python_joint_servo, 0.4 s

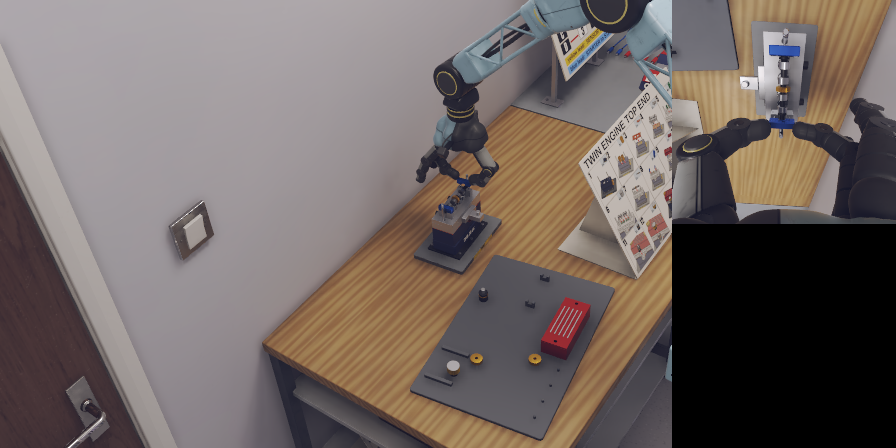R joints 11 46 6 88 -4 46 -11, 810 -81 154, 1 2 -100, 99 13 1, 26, tips 0 -28 158, 30 95 176, 0 21 160, -30 95 176. Torso joints 557. Camera -174 1180 1424, 58 -50 -65, -73 -66 -14
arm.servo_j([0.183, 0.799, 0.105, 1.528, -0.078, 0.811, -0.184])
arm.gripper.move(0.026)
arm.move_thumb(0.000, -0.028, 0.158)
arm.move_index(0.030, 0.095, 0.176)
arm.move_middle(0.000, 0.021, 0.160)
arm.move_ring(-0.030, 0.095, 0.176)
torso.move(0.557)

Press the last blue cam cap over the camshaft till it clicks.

arm.servo_j([0.183, 0.808, 0.104, 1.529, -0.079, 0.801, -0.185])
arm.gripper.move(0.011)
arm.move_thumb(0.000, -0.024, 0.156)
arm.move_middle(0.000, 0.011, 0.156)
